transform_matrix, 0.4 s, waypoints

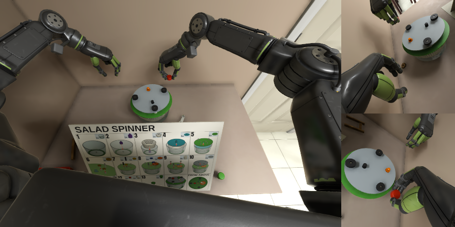R 534 85 193, 0 0 -100, 5 100 0, 16, tips 16 30 124, 24 61 125, 6 61 125, -10 43 56, -22 42 51. L 521 357 188, 1 0 -100, -36 93 0, 34, tips 15 -22 124, 24 -72 125, 6 -72 125, -10 -40 66, -22 -39 60. Base. Head 9 56. Camera 94 13 561, 55 8 -83, 15 -99 0
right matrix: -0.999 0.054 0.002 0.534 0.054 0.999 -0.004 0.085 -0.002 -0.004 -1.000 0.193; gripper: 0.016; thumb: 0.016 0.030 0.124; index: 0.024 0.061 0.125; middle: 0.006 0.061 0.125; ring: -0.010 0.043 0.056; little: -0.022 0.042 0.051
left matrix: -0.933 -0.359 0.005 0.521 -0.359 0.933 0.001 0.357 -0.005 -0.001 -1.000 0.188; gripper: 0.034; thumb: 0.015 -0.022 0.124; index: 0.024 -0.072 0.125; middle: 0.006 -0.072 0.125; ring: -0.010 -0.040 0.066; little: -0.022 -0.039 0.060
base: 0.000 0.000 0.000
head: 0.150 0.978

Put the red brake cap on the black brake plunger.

right matrix: -0.972 -0.233 -0.005 0.453 -0.233 0.973 -0.002 0.130 0.005 -0.001 -1.000 0.182; gripper: 0.002; thumb: 0.017 0.043 0.121; index: 0.023 0.054 0.123; middle: 0.006 0.055 0.123; little: -0.021 0.041 0.052
left matrix: -0.933 -0.359 0.004 0.521 -0.359 0.933 0.001 0.357 -0.005 0.000 -1.000 0.187; thumb: 0.015 -0.022 0.125; little: -0.021 -0.039 0.060
